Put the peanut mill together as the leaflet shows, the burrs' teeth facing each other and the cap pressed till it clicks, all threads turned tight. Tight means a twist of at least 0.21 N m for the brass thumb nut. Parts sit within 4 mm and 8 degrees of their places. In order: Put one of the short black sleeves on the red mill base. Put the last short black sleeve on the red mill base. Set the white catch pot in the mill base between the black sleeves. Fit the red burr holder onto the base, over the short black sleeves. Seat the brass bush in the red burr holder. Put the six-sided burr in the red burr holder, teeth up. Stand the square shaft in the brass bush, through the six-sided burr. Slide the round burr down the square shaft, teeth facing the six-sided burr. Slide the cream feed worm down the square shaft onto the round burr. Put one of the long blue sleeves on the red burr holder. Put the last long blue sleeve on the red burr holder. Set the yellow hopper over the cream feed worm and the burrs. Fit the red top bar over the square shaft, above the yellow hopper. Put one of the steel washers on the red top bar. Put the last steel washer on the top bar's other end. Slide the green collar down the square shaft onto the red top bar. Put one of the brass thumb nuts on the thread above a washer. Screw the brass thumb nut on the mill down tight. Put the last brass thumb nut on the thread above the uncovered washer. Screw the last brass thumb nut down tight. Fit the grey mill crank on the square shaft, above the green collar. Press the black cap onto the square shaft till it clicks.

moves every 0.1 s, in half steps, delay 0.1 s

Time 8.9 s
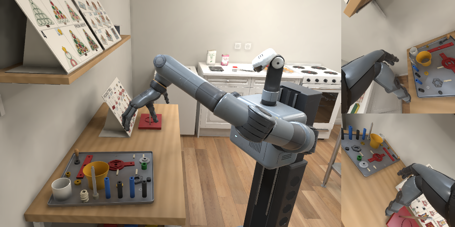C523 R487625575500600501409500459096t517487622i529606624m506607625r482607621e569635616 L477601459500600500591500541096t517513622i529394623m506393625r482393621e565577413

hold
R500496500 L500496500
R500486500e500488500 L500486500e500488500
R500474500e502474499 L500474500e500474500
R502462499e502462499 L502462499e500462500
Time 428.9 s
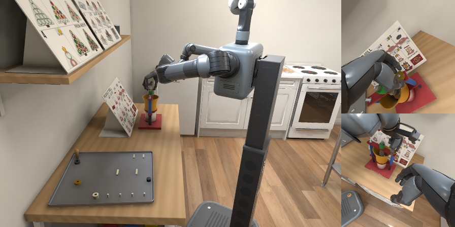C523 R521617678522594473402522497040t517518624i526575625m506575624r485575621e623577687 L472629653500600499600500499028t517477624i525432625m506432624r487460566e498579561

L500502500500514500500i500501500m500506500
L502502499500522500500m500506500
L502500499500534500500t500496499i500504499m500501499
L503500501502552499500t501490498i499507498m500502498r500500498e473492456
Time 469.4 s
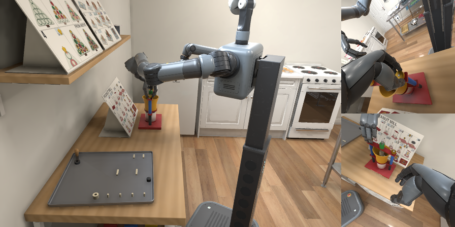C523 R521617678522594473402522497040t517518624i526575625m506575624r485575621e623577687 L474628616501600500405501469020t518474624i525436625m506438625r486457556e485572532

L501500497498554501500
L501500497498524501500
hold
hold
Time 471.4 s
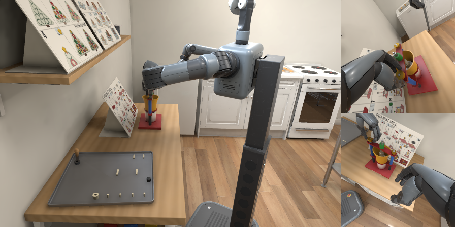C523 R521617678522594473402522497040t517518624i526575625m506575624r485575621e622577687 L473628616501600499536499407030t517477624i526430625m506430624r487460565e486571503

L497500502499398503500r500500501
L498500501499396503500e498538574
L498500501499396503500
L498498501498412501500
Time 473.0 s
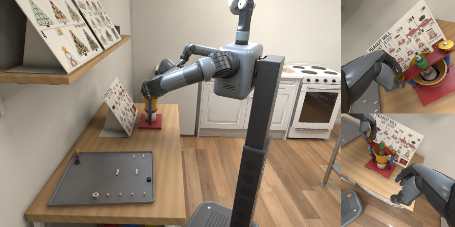C523 R521617678522594473402522497040t517518624i526575625m506575624r485575621e622578687 L472628616499600499600501499025t517478623i525436624m506437624r487460566e488585525

L500500500500562500500m500502500
L503500501500582500500t500494500i500502500m500501499
L503500501501590497500t500487498i500506499m500503498r500500497e498462431
L503500501501592497500t501482496i499509498m500507497
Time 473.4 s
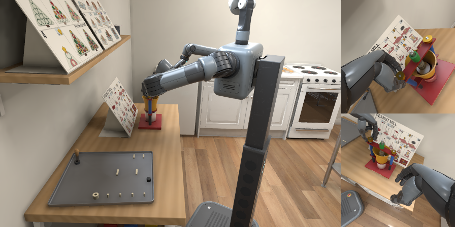C523 R521617678522594473402522497040t517518624i526575625m506575624r485575621e622577687 L472628616499600499589501455024t517478623i525435624m506440625r487460566e487580513

L503500501502592499500t501483495i499509497m500508496r500500497
L503500501502592499500t501482496i499511497m500510496r500500497
L503500501499588498500t501483496r500500497
L502500499499582498500e489446509
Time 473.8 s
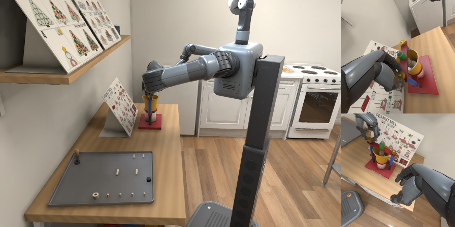C523 R520617678522594473402522497040t517518624i526575625m506575624r485575621e622577687 L473628616499600500538500408020t517475623i525436625m506439624r487460563e486571503

L502500499499578498500i499511497r500500497
L501500497499578498500
L503500498499582498500
L503500498499588498500r500499498
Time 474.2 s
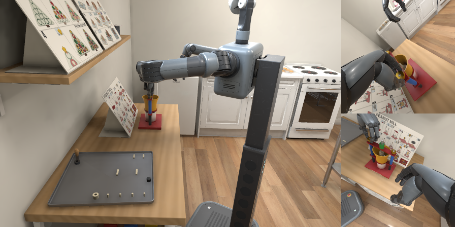C523 R521617679522594473402522497040t517518624i526575625m506575624r485575621e623577687 L473628616499600500478499402020t517475623i525436625m506440624r487460559e484564507

L502500496499592498500
L502500496499592498500
L502500496500594500500r500499499
L502500496498594501500e507498595
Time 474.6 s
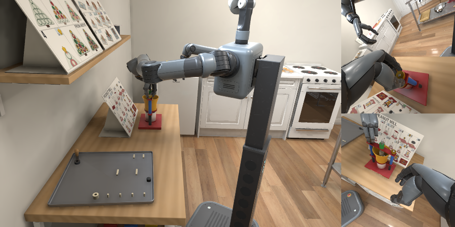C523 R520617679522594473402522497040t517518624i526575625m506575624r485575621e623577687 L473628616500600500421500438020t517475623i525436625m506440624r487459557e483568522

L501500494498588501500e508482594
L500498496498574501500
L500498496498554501500
L500498496498526501500t501487497i499508497m500507497r500499499
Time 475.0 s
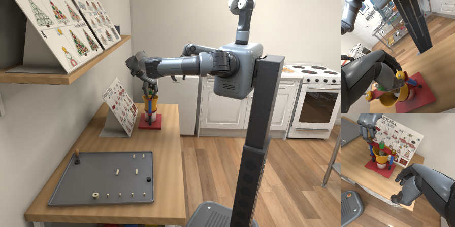C523 R521617679522594473402522497040t517518624i526575625m506575624r485575621e623577687 L474628616501600500400501498020t517475623i525437625m506440624r487458557e485567541

Lt501488497
L498500497500500500500t502486496
Lt502483496i499509498m500508497
Lt502482495i499510497m500509496
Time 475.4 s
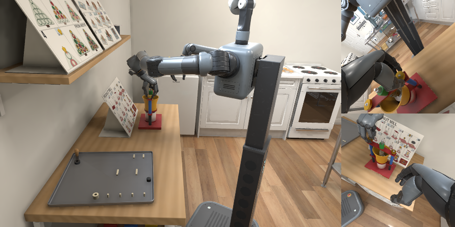C523 R521617678522594473402522497040t517518624i526575625m506575624r485575621e623577687 L474628616501600500401501510021t516475623i525437624m506440624r486457556e486567544

L499500498500500500500
hold
hold
hold
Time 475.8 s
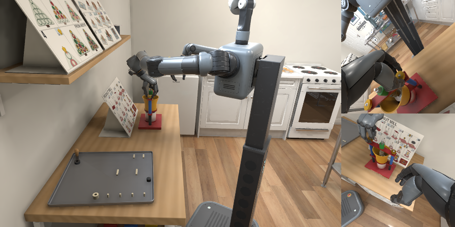C523 R521617678522594473402522497040t517518624i526575625m506575624r485575621e622577687 L474628616501600500401501511020t516475623i525437625m506440624r486457556e486567545

L499500498500490500500t502487497i499507498m500507497
L498498497499476503500t500496499i500502499m500502499
L498498497501458502500t500501500i500499500m500499500
L498500497500440500500t500501500i500499500m500499500
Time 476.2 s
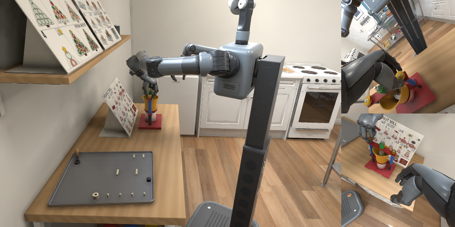C523 R521617679522594473402522497040t517518624i526575625m506575624r485575621e622577687 L474628616500600499400500498022t516476623i525436625m506439625r486457556e486567542

L499500498500420500500t501502500i500498500m500499500e487500418
L498500501503404501500t501503500i500498500m500499500
L498500501503396501500t501503500i500497500m500498499e494484395
L500498500502398499500t500502500
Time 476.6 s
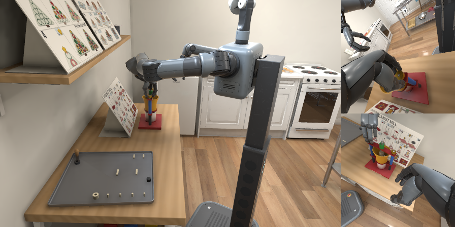C523 R520617678522594473402522497040t517518624i526575625m506575624r485575621e622577687 L473629616499600499420499440027t517478623i525433625m506435625r486457556e483567526

L500498500502406499500t500499500
L500500500503414501500t500498500
L500500500503420501500
L501498502503422501500
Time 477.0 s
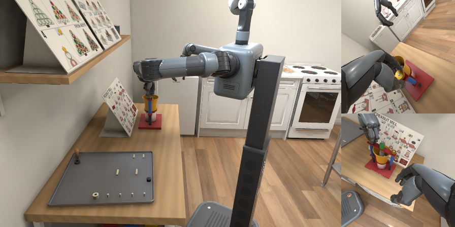C523 R521617678522594473402522497040t517518624i526575625m506575624r485575621e622578687 L473629616500600498477498403028t517478623i525432625m506434624r486457556e484562509

L503498501503422501500m500501500e508516474
L503498501504420500500
L501498502503414501500t500499500i500499500m500496500r500501504
L501500502501406502500r500503506
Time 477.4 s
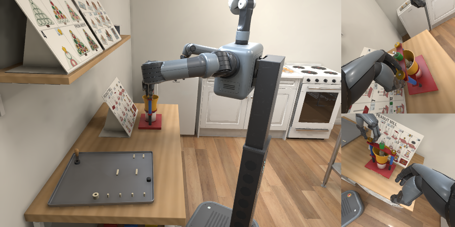C523 R521617678522594473402522497040t517518624i526575625m506575624r485575621e622577687 L473628616500600499537499407028t517477623i525431625m506435624r486457556e485564504

L502500503502402503500r500503507
L502500503502398503500t500499500r500501506e497540560
L501498502501396502500r500500504
L500498500501404502500
